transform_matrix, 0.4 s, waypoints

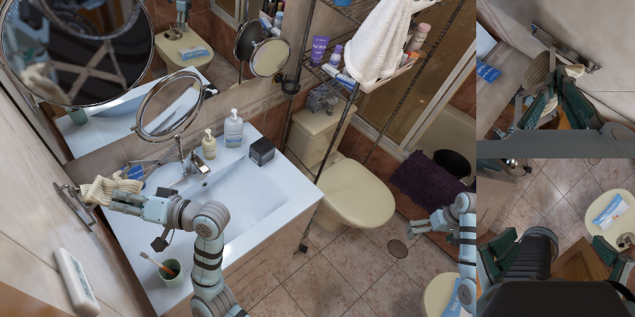R 553 -211 887, 0 0 -100, 0 -100 0, 120. L 348 695 1235, 17 96 -23, -46 28 84, 4. Camera 51 398 1835, 61 7 -79, 14 -99 3
right matrix: 1.000 0.000 -0.002 0.553 0.000 -1.000 0.000 -0.211 -0.002 0.000 -1.000 0.887; gripper: 0.120
left matrix: -0.873 -0.458 0.169 0.348 0.037 0.283 0.959 0.695 -0.486 0.843 -0.230 1.235; gripper: 0.004

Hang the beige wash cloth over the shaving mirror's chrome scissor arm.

right matrix: 1.000 0.000 -0.001 0.553 0.000 -1.000 0.000 -0.212 -0.001 0.000 -1.000 0.887
left matrix: -0.872 -0.459 0.168 0.349 0.031 0.292 0.956 0.695 -0.488 0.839 -0.240 1.223; gripper: 0.000
